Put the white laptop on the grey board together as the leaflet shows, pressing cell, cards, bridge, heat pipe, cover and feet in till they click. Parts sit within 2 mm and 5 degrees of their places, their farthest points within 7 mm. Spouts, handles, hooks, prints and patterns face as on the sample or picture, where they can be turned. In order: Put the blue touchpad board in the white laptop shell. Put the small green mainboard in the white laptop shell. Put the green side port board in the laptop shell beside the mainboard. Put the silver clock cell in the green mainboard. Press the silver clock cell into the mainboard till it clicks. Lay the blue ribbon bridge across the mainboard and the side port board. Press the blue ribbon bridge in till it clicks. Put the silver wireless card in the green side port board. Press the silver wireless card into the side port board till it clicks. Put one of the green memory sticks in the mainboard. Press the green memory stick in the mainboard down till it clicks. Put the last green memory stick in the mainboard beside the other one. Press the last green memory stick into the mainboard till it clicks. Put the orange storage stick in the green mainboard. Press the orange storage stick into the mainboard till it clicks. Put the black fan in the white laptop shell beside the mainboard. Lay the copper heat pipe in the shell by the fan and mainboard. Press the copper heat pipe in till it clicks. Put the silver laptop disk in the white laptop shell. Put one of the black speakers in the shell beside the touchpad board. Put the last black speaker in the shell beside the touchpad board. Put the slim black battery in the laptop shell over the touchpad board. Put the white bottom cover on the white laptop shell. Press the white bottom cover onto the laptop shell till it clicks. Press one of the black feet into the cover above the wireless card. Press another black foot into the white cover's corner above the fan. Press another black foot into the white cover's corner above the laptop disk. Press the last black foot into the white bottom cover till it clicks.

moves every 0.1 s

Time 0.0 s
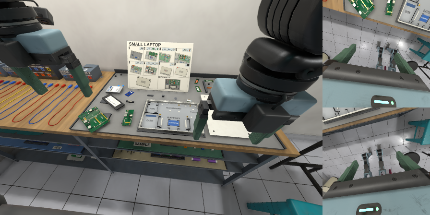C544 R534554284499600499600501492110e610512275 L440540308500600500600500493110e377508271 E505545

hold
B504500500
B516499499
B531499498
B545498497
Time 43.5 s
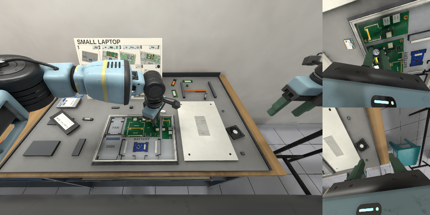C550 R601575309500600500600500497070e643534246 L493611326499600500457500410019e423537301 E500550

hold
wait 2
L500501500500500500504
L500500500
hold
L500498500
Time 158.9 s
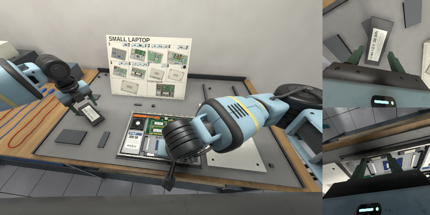C550 R512610284501599512401499511059e585553300 L411603337500600500564500576070e373547270 E499550

R500475500 L500518500500501500500
R500477500 L500518500
R500486500 L500512500
L500506500
hold
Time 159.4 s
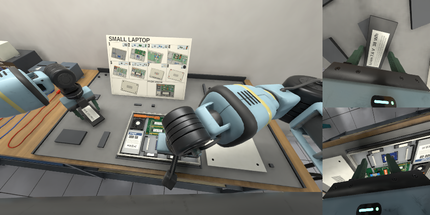C550 R512601284501599512401499511054e585548301 L411610337500600500565500576070e373550270 E499550

hold
hold
L500500500500500500485
hold
hold
hold
hold
L500500500500500500493
hold
L500500500500500500504
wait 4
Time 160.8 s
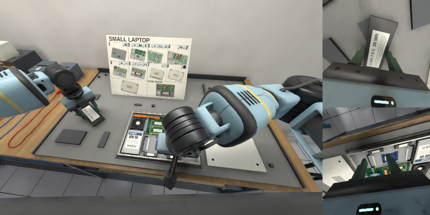C550 R512601284501599512401499511054e585548301 L411610337500600500565500576059e373550270 E499550

R503500502 L500489500
R508499505e510496497 L502478499500501500500
R518498512499500501500e524495492 L508476497500505500500
R530498520498500501500e539495486 L515481493500512500500
R542498529497500500500e551496479 L528489488500522500500
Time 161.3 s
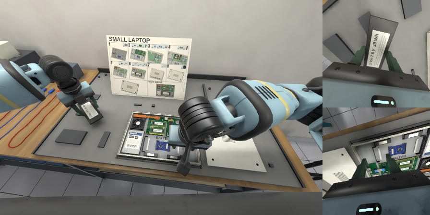C550 R522601291500599510401499511054e596547297 L416601335500600500574500567059e373547270 E499550

R549497534496500500500e553496473 L540495483500532500500
R553497536496500500500e549494470 L547499480499538500500
R553497536496500500500e543494470 L550500478499540500500
R552497536497500500500e534496472 L551500478500541500500
R552497536497500500500e529496474 L552500477500542500500
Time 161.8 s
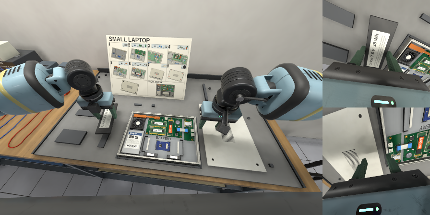C550 R550599312500600503401499511054e620544282 L442601324499600500600501499059e380547277 E499550

R547497533497500501500e520496480 L551499478500541500500
R541497529497500500500 L551500478499541500500
R529498520 L551499478499542500500e531500523
R517499511499500500500 L551500477500542499500e533499522
R507499505 L551499477500541499500e536500521
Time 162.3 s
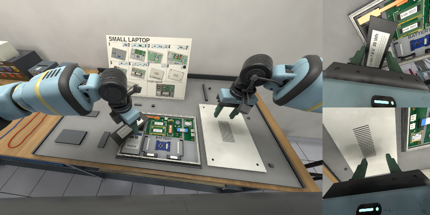C550 R566598323499600499401499511054e627543275 L467601313499600500575500434059e395548289 E499550

L551499477500541500500e539501520
R500501500 L551500478500541500500e544500519
L549501479500540500500e544500516
L545502481500536500500e542501513
L537504484500530499500e535503508
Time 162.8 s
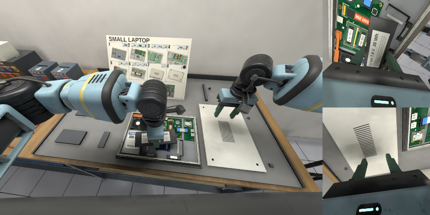C550 R566598323499600499401499511054e627543275 L496602301499600500505500400059e418548299 E499550

L524508489500520499500e523504504
R499499500 L513510494500511500500
L505509498
L501504500500501499500
hold
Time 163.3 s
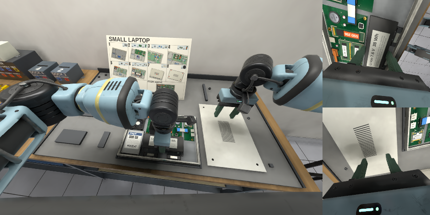C550 R566598323499600499401499511054e627543275 L501606299500600500489500401059e425550300 E499550

R500500500
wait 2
L500500499
L500500497
L499500496
L499501497
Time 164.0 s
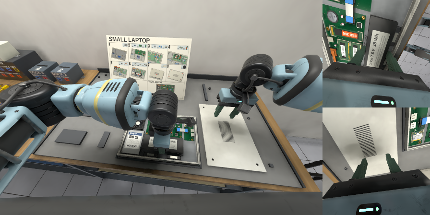C550 R566598323499600499401499511054e627543275 L501606298500600500490500401059e425551300 E499550

L500504498
L500507499
L500508500
L499508500
L500507500
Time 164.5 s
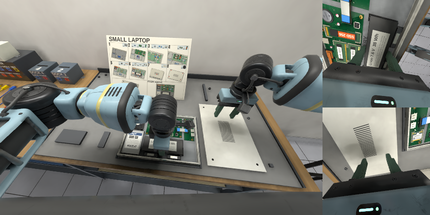C550 R566598323499600499401499511054e627543275 L501610298500600500490500401059e425553299 E499550

L500505500
L500504500500499501500
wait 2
L500503500
L501502500
hold
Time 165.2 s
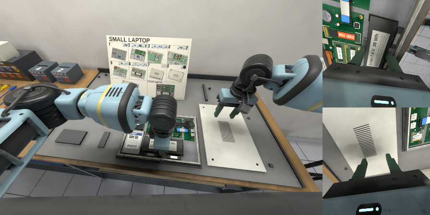C550 R566598323499600499401499511054e627543275 L501610298499600500490500401059e425553299 E499550

L502501499
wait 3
L500501500
L500502500
hold
hold
L500501500
L500501500500500499510
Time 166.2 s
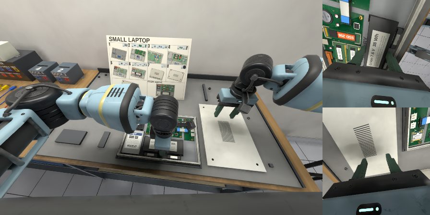C550 R566598323499600499401499511054e627543275 L502610298499600500490500401059e426553300 E499550

L500500500500500499505
hold
hold
L500499500
L500494500
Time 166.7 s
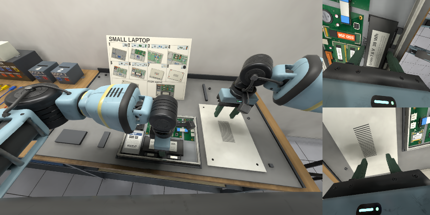C550 R566598323499600499401499511054e627543275 L501610298499600500490500401064e425553299 E499550

L500486500
L500478500
L500474500
L500481500
L500493500
